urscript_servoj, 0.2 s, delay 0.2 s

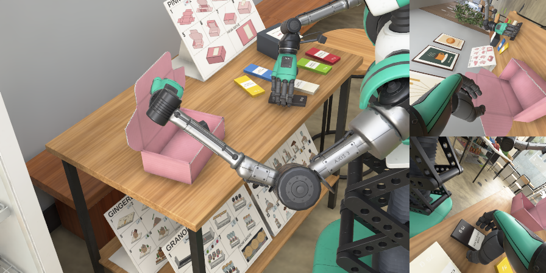R joints 16 80 -22 122 106 -61 -65, 362 -240 20, 0 0 -100, 1 100 0, 64, tips 15 8 124, 21 86 125, 4 87 125, -12 87 122, -27 89 109. L joints 64 35 -18 78 95 -82 -85, 637 189 242, 52 -35 -78, 17 94 -30, 23, tips 15 -28 124, 21 -65 125, 4 -65 125, -12 -67 122, -28 -68 109. Torso joints 187. Base. Camera 213 1254 1040, 22 -75 -62, -97 -24 -6
servoj([0.2730, 1.3976, -0.3888, 2.1208, 1.8437, -1.0707, -1.1428]) # right
rq_move(85) # right
set_thumb([0.015, 0.008, 0.124]) # right
set_index([0.021, 0.086, 0.125]) # right
set_middle([0.004, 0.087, 0.125]) # right
set_ring([-0.012, 0.087, 0.122]) # right
set_little([-0.027, 0.089, 0.109]) # right
servoj([1.1189, 0.6097, -0.3154, 1.3683, 1.6587, -1.4366, -1.4859]) # left
rq_move(195) # left
set_thumb([0.015, -0.028, 0.124]) # left
set_index([0.021, -0.065, 0.125]) # left
set_middle([0.004, -0.065, 0.125]) # left
set_ring([-0.012, -0.067, 0.122]) # left
set_little([-0.028, -0.068, 0.109]) # left
set_torso([0.187])
set_base([0.000, 0.000, 0.0000])

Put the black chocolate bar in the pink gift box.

servoj([0.2710, 1.3730, -0.4048, 2.1069, 1.8142, -1.0692, -1.1587]) # right
set_thumb([0.015, 0.007, 0.124]) # right
set_index([0.021, 0.087, 0.125]) # right
set_middle([0.004, 0.086, 0.125]) # right
set_ring([-0.012, 0.086, 0.122]) # right
servoj([1.1204, 0.6084, -0.3166, 1.3656, 1.6579, -1.4367, -1.4867]) # left
rq_move(196) # left
set_thumb([0.014, -0.028, 0.124]) # left
set_ring([-0.012, -0.066, 0.122]) # left
set_base([0.000, 0.000, -0.0001])
